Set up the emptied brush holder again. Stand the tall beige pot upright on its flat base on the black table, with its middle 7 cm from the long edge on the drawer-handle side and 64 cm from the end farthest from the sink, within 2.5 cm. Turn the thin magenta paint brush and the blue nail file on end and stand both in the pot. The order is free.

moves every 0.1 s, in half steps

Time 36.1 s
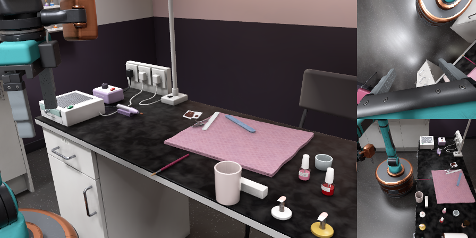C522 R445553381500600500494500600110

R498498502
R505502508500500498500
R521512520500502496500
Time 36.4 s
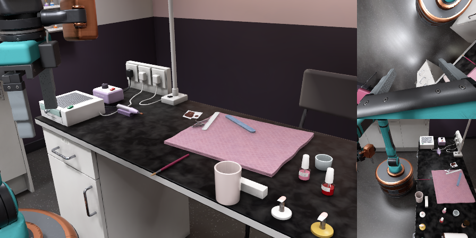C522 R445554381500600500494500600110

R543526539498504494500
R566540559499506488500
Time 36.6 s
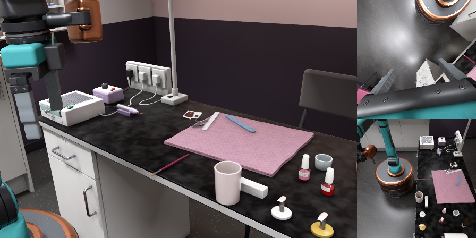C522 R447555382501600500494500600110

R586552577497508484500
R600560588498510478500
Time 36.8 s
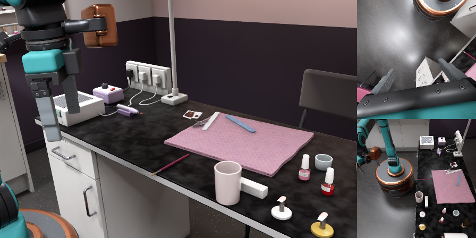C522 R454559388505600499497501600110

R609566595498512474500
R613568597498514470500
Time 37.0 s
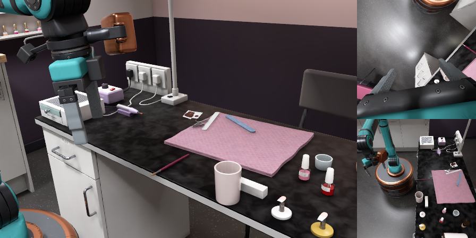C522 R463565396511599498500502600110

R615568599498514468500
R615568599499514466500
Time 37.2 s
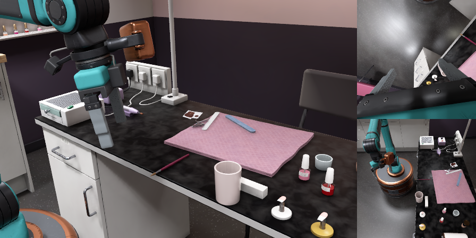C522 R472570403519598497504502600110

R615568599499514464500
R615568597499516464500
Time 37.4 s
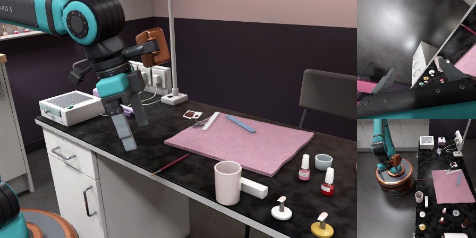C522 R479574409525597496507503600110

R615566597499516466500
R615566597498514468500
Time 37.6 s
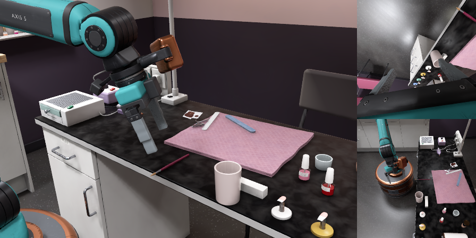C522 R488580416534594494512502599110

R615570595498512472500
R613572593500510474500
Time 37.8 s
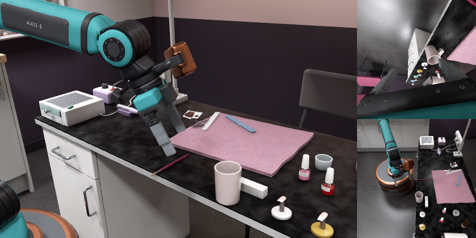C522 R500587426542590491517502599110

R606576580500508478500
R595578564
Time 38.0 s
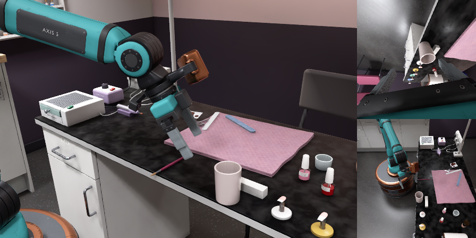C522 R509593433547588490520501598110

R575572542
R554560522
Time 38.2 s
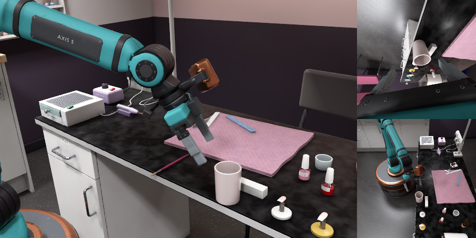C522 R516600437549586489521500598110

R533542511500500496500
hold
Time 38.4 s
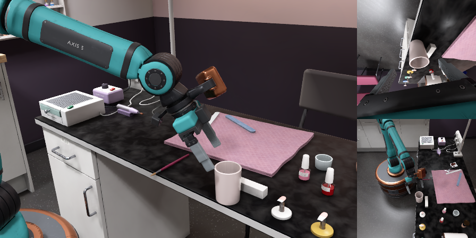C522 R520604438550586489520500598110

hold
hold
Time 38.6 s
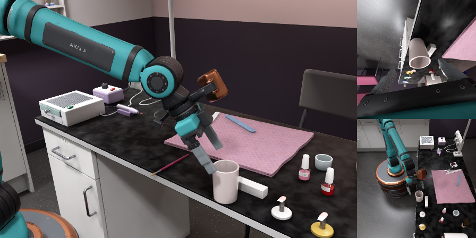C522 R520605438551586489521500598110

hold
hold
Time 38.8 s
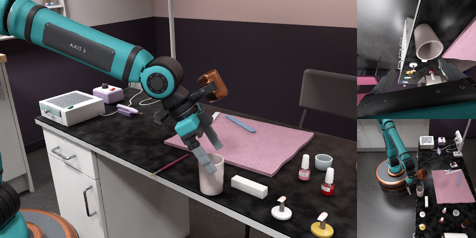C522 R520605438551585489521500598110

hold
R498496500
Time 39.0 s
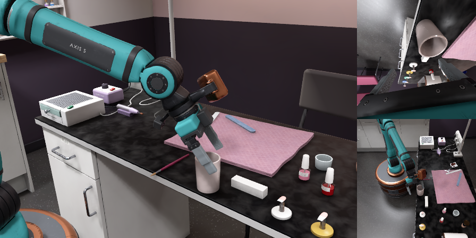C522 R520605438551585489521500598110

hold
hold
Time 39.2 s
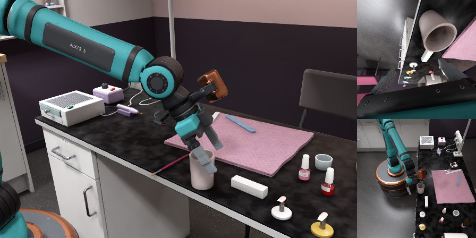C522 R520605438551585489521500598110

hold
R487496515
R473498532500498502500
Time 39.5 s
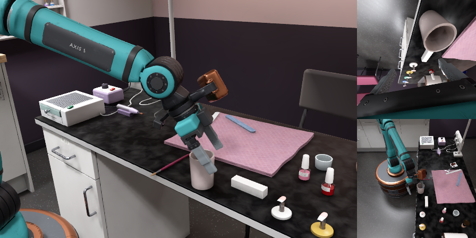C522 R520605438551585489521500598110

R456498553500494502500
R445500566500492502500
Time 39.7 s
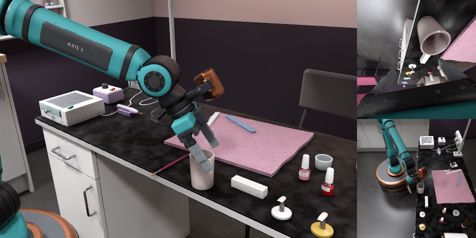C522 R517605442550586490520500598110

R440502576500490502500
R442510576500490502500
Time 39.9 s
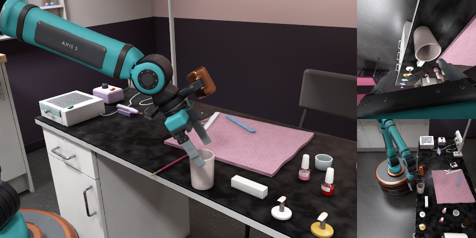C522 R514605446550586491518500598110

R467532562502490502500
R497556540502492502500
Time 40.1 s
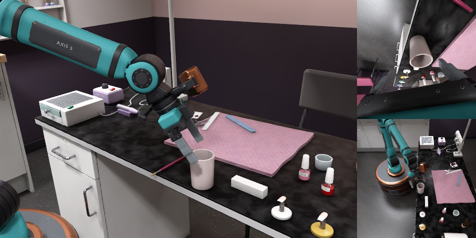C522 R509607453550586492515501599110

R523572518502494502500
R534574505
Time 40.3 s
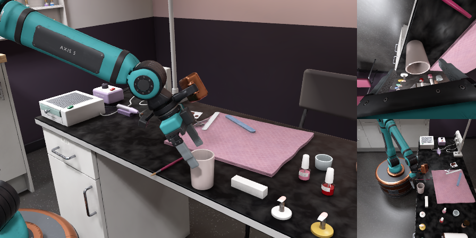C522 R510612455550586494513500599110

R532562498
R524546498
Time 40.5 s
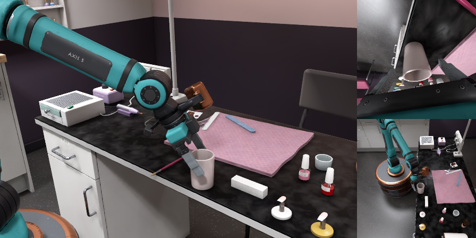C522 R513618455549587494512500599110

R514528499
hold
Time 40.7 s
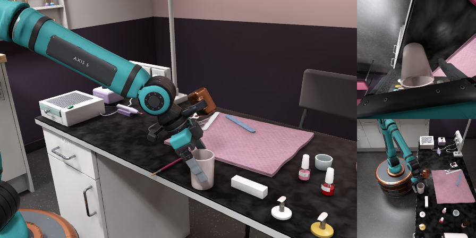C522 R515621455549587494512500599110

hold
R500498500500500500460
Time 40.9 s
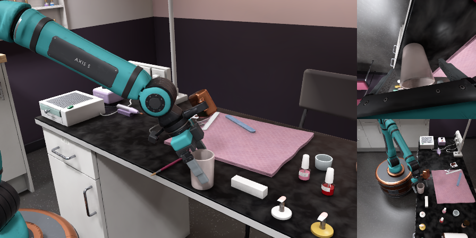C522 R515622455550587494512500599110

R498498500500500500460
R498498500500500500460
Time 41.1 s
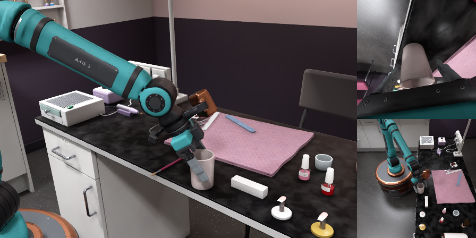C522 R515622455550587494512500599095

R498498500500500500465
hold
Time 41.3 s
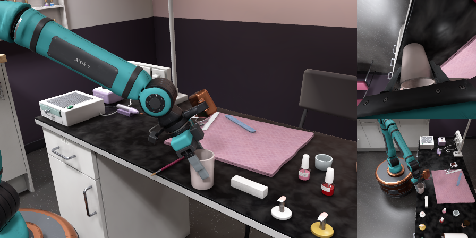C522 R515622455549587494512500599065

hold
R498494500
R498478502
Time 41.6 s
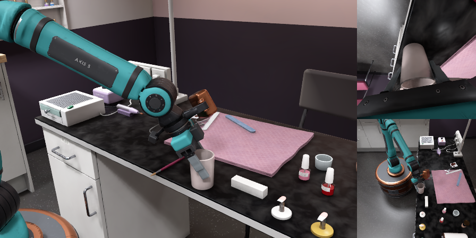C522 R515622455549587494512500599065

R498460502
R498448506
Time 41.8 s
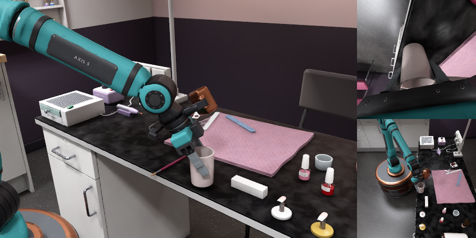C522 R515620455549587494512500599065

R499446508
R497460508
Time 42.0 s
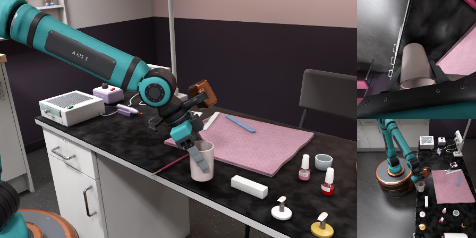C522 R515615456549587494512500599065

hold
hold
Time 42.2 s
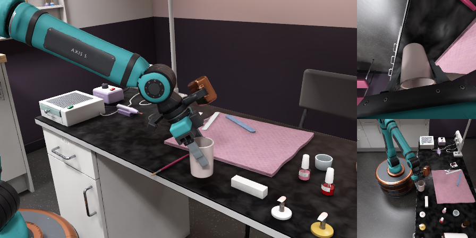C522 R515613456549587494512500599065

hold
hold
R499496516500498500500
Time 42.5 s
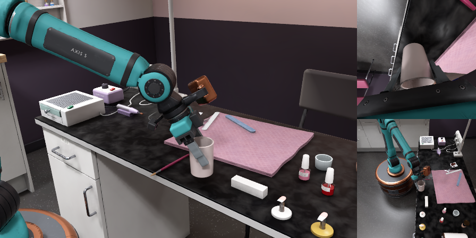C522 R515613456549587494512500599065

R498498532500494500500
R496506554500490500500
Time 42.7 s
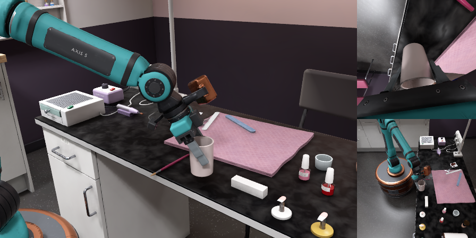C522 R515613457549587494511500599065

R495516566500488498500
R496532556500488498500
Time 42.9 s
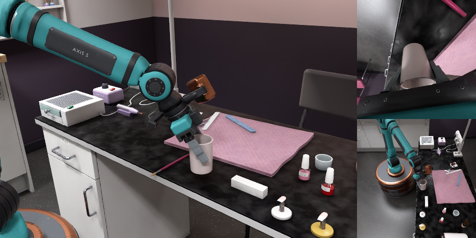C522 R515614463550587496508500600065

R497542536
R497542516500496500500
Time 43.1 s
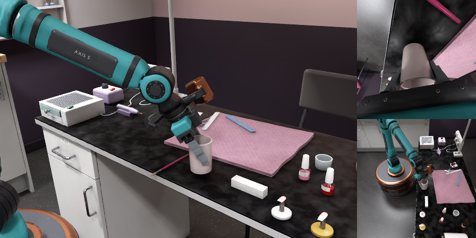C522 R515617466550586497505500600065

R498530506
R498516502
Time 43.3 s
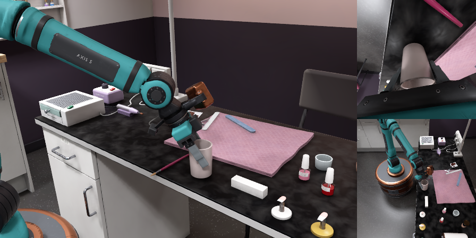C522 R515621467550586498504500600065

R498506502500500500530
hold
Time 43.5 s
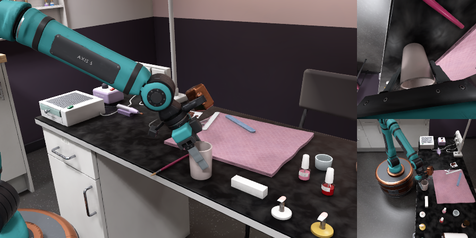C522 R515622467550587498504500600066

hold
hold
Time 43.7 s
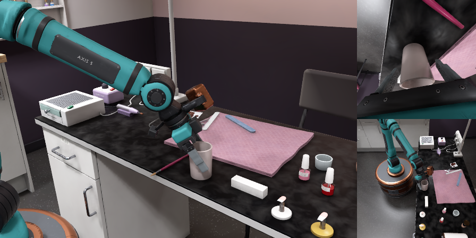C522 R515622467550587498504500600095

hold
hold
R488482499
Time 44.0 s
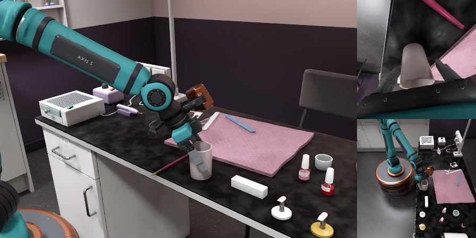C522 R515622467550587498504500600095

R476462500
R454436502
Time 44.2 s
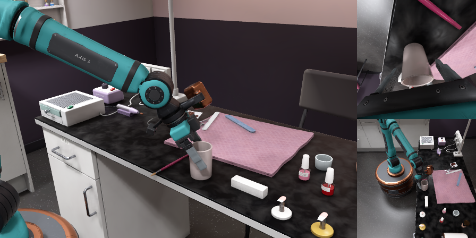C522 R513619467550587498504500600095

R434422503500498500484
R411436505500488500500
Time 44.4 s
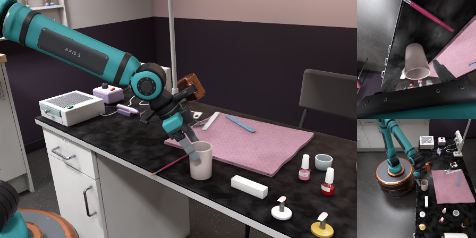C522 R507613468550586498504500600079

R397460506500474500482
R399490508500456502500
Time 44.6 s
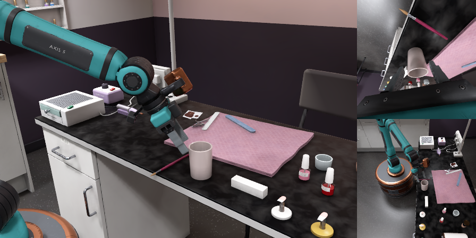C522 R499610468550586502496500600064

R411510509500440502486
R427522512500430504500
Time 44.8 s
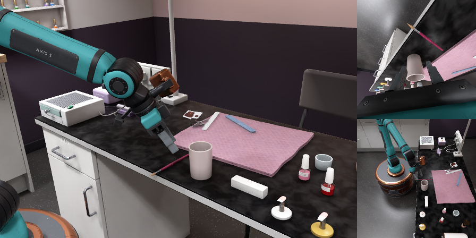C522 R492611469549587509480501598050

R439530513500426502486
R448540518500426502500
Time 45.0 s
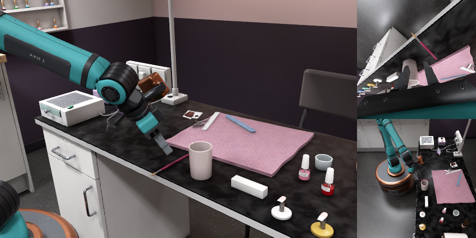C522 R487614470545587519460501592036

R456548521500426502500
R468558526500430504500
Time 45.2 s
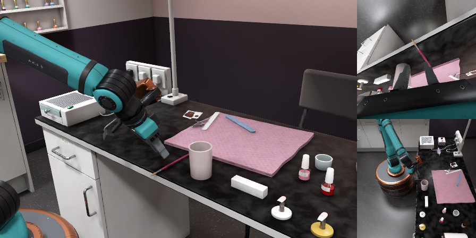C522 R484618472540587527443501582036

R480564529500438504500
R494560526500456502500
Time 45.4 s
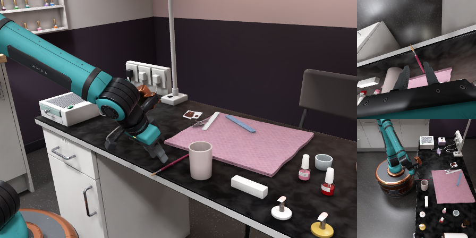C522 R483622473536588532432501573036

R502552522
R505534514
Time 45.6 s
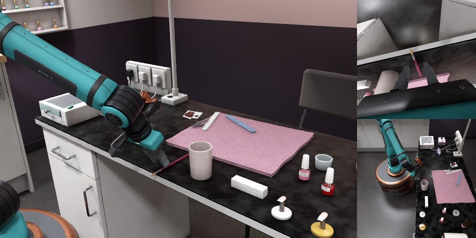C522 R483626475532588535425500567036

hold
hold
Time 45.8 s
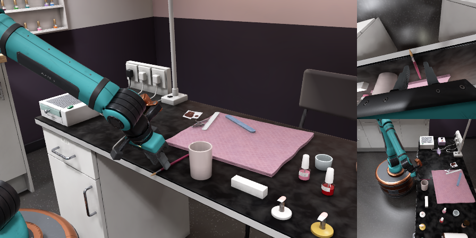C522 R483629476532588536425500566036

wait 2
R504506504
R510512507
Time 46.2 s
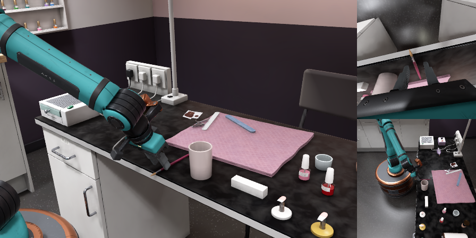C522 R483629476532588536425500566036

R512518507
R508516505
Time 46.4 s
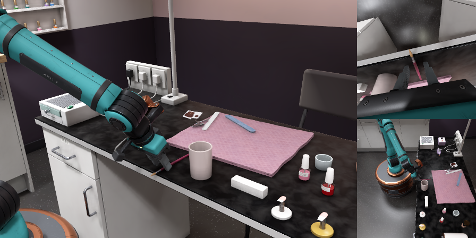C522 R485631477531588536425500566036

R502512502
hold
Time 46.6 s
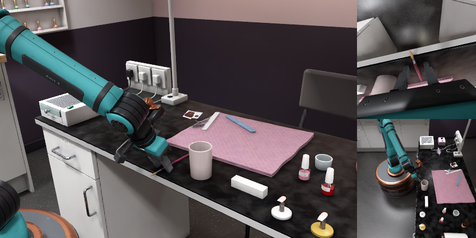C522 R485632477532588536425500566036

hold
hold
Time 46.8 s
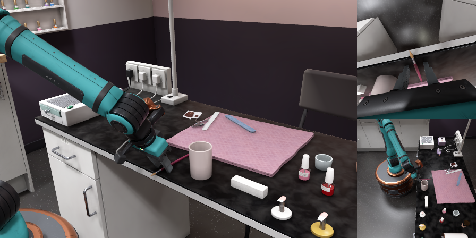C522 R485632477532588536425500566036

R498500500500500502488
R498498500500500502464
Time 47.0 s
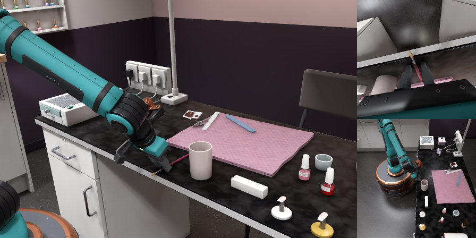C522 R485632477531588536425500566025

hold
hold
